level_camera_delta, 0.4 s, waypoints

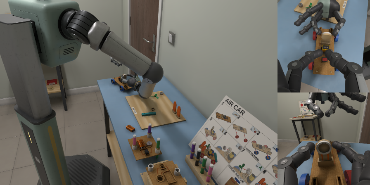R -76 649 1291, -55 0 83, 83 2 55, 34, tips 0 -27 145, 23 91 138, 0 25 147, -23 91 138. L -126 594 1378, 44 64 -63, -82 0 -57, 3, tips 0 11 145, 23 -101 131, 0 -9 146, -23 -101 131. Base. Camera 743, 1 52 86, 100 -2 0

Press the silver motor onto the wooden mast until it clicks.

R541474480480499486508t500497500i500511492m500504500r500506495 L509519475500501500501t500500500i500498498m500500500r500498498 B500500500
